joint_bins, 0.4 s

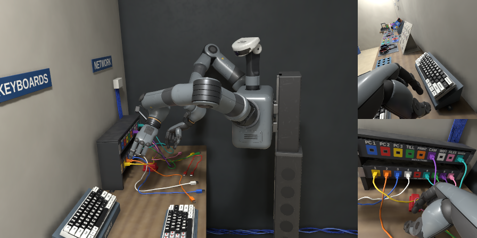R joints 133 40 -119 124 -118 44 -29, 443 43 142, 8 43 -90, 97 -25 -4, 10, tips 26 28 124, 25 64 125, 6 44 75, -13 40 67. L joints 126 96 -125 120 -112 93 -27, 487 387 221, 44 10 -89, 22 -97 0, 9, tips 25 -28 124, 25 -64 125, 6 -43 75, -13 -40 67. Torso joints 605. Base. Camera -73 1486 674, 30 -92 -25, -95 -30 -5

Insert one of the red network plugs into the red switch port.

91 111 125 131 52 113 138 27 128 128 128 128 128 128 128 128 128 128 128 128 128 128 128 128 128 128 128 26 128 128 128 128 128 128 128 128 128 128 128 128 129 128 128 128
